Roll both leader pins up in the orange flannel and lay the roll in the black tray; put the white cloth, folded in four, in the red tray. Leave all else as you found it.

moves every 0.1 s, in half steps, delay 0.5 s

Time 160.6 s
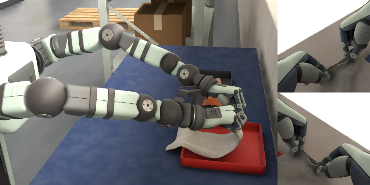C526 R561634451563575522578440481000t512532605i515542605m505538553r492536547e445594428 L567634469537575445426559532000t513465606i513453606m505462553r492464547e474594541

R513454501496500483500 L511454502496500483500
R510460500497500488500i503480490 L508462502497500488500
R504476502498500494500 L504478502498500494500
Rt503522491 L498492501
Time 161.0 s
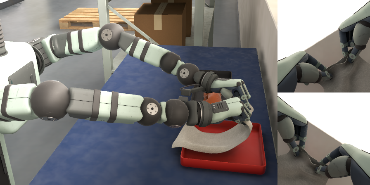C526 R567625450572566523569429489000t512532605i515542605m505538553r492536547e447597431 L572625469551566445434571524000t513465606i513453606m505462553r492464547e474594539

R496498501
hold
hold
hold
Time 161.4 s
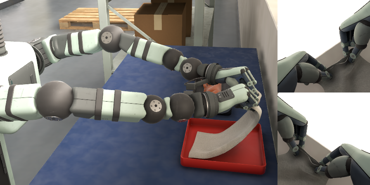C526 R570617450577559522562422492000t512532606i515542605m505538553r492536547e448598434 L575617469558559444441578522000t513465606i513453606m505462553r492464547e474595538

R494498502 L495496503
L492496503
hold
hold
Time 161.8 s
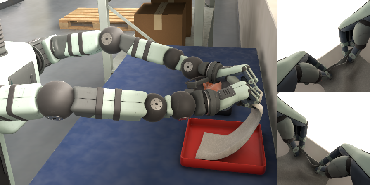C526 R571616450578559522561422492000t511532605i515542605m505538553r492536547e448598434 L575616469558559443442578522000t513465606i513453606m505462553r492464547e474596538

hold
hold
R494524502502500503500 L497524502501500504500
R492550503504500509500 L492548503502500511500
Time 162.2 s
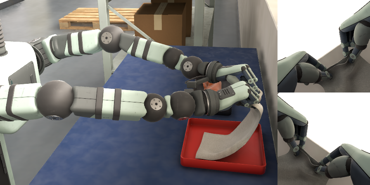C526 R570616451578559522561422492000t511532605i515542605m505538553r492536547e448598434 L575616469558559443442578522000t513465606i513453606m505462553r492464547e474595538

R480560506504500517500 L480560506504500517500
R463554510505500521500 L465554512506500520500
R449542513505500525500 L448542516507500524500
R441536516506500527500 L439534517506500527500
R441536516506500527500 L441536516506500527500
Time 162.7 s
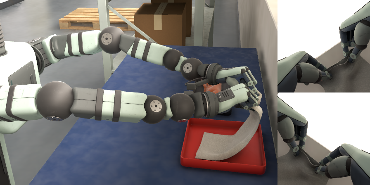C526 R570620451577560523563423491000t511532605i515542605m505538553r492536547e448599434 L575620469556561444440577522000t513465606i513453606m505462553r492464547e474596538

R446540513506500527500e485484478 L446540517509500528500
R453542513506500527500e489494483 L454542514508500526500
R459542511505500525500 L457542512506500523500
R467542508505500521500 L465542509506502520500
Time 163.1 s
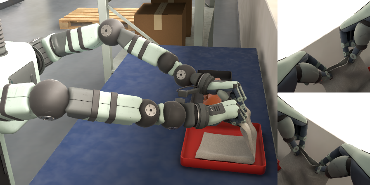C526 R560632454564573526577437488000t511532605i515542605m505538553r492536547e444593427 L565632472543573447426563526000t513465606i513453606m505462553r492464547e473587543

R475540505504500517500 L476540507504502517500
R479540505503500515500 L480540506503500515500
R485536506503500512500 L483536504505500514500
R491522504502500506500 L489522502
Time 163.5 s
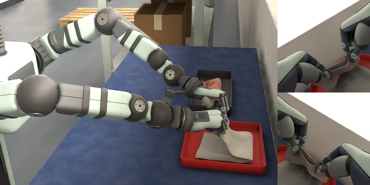C526 R549642457548582530588454485000t511532605i515542605m505538553r492536547e441590423 L554642475529582451416546528000t513465606i513453606m505462553r492464547e471581547

R496506501499500503500
hold
hold
hold
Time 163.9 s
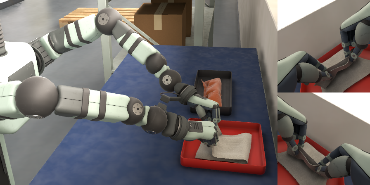C526 R545650457540586532592464484000t511532605i515542605m505538553r492536547e441590422 L550650476519586453412536530000t513466606i513453606m505462553r492464547e471582547

hold
R498498501
R501498502 L500498500
hold
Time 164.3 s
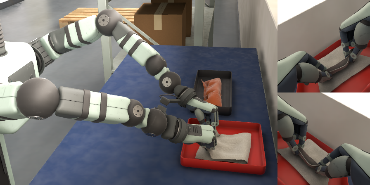C526 R544652458538587532593466483000t511532605i515542605m505538553r492536547e442591423 L549652476518587454411534530000t513466606i513453606m505462553r492464547e472583547

R498498501
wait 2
R487498502 L496498501
R479498505 L494498502
R483498504
hold
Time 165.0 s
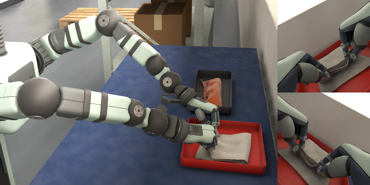C526 R545652458538587532593466484000t511532605i515542605m505538553r492536547e442591423 L549652476518587454411534530000t513466606i513454606m505462553r492464547e472583547

hold
hold
Li504522491
R496498501t503513495i502489495m500500502r500499502 Lt501487495i502513495m500501502r500501502
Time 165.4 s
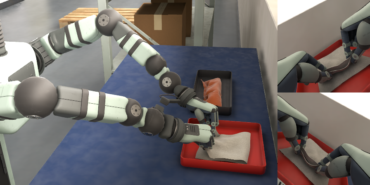C526 R542652458538587532593466484000t511532605i515542605m505538553r492536547e441590422 L549652476518587454411534530000t513466606i513453606m505462553r492464547e472583547

Rt501496499i499507500m500499506r500499504 L496498501t500505499i500497499m500500505r500502505
Rt501485499i497520501m500500507r500497506 Lt500517499i499485499m500501509r500501505
Rt501483499i497521499m500500505r500498506 Lt500519499i499483499r500501505
Ri498516499m500500504r500499505 Lt500516499r500500505
Rt500494500i499506499 Lt500507499i500494500
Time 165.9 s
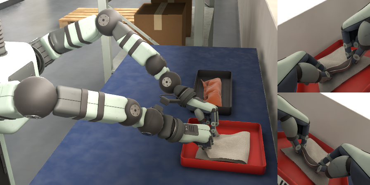C526 R542652458538587532593466484000t511532605i515542605m505538553r492536547e441590422 L549652476518587454411534530000t513466606i513453606m505462553r492464547e472583547

Ri500501500 Lt500502500r500500502
Rm500500501
hold
Lt500499500
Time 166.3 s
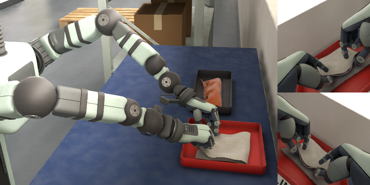C526 R542652458538587532593466484013t513522605i513558606m505537560r492533552e440590421 L548652476518587454411534530012t513478605i513443605m506463561r492466552e472583547

R497498502
L497498502
R496498501
R492498503 L492498503
R479496505 L482498505
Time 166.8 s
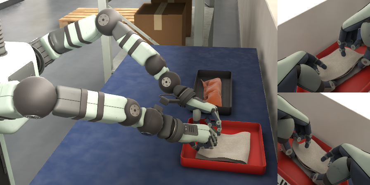C526 R542652458538587532593466484022t513516605i513563605m505537562r492534555e440590421 L548652476518587454411534530021t513484605i513437605m506463562r492466556e472583547

R467490508 L470494509
R467470508 L470480509
R472450505 L474464508
R468436492494498506500 L479450512501500502500
R458430480490498514500 L480442516505500504500
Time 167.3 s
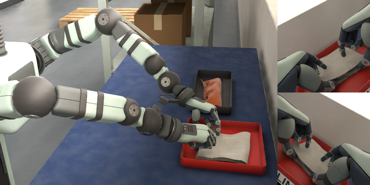C526 R541652459538587532593466484022t513516605i513563605m505537562r492534555e440590421 L547652477518587454411534530021t513484605i513437605m506463562r492466556e471582547

R444424470486498522500e456442491 L474438532512500507500
R436426466484498526500 L465438548519502511500
R443436466486498522500 L460438556523502513500
R456452474488498518500 L462440555522502511500
